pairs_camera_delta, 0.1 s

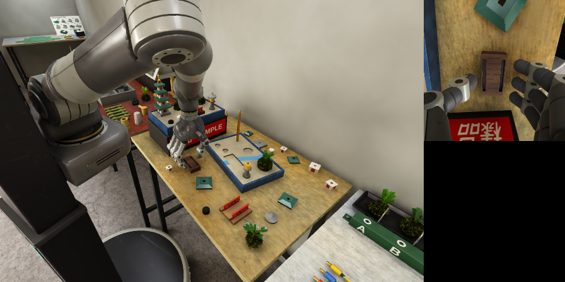R -86 62 852, -4 84 55, -84 27 -47, 55, tips 0 -40 176, 30 38 178, 0 38 178, -30 38 178. Base. Camera 581, 0 -83 -56

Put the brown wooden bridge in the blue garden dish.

position x=+0 y=+3 z=+2 rotation rx=+0.0 ry=+0.1 rz=+0.1 grip=+1 thumb thumb_x=+0 thumb_y=+0 thumb_z=+0 index index_x=+0 index_y=+1 index_z=+1 middle middle_x=+0 middle_y=-1 middle_z=+0 ring ring_x=+0 ring_y=+0 ring_z=+0 | base forward=+0 left=+0 turn_left=+0.0
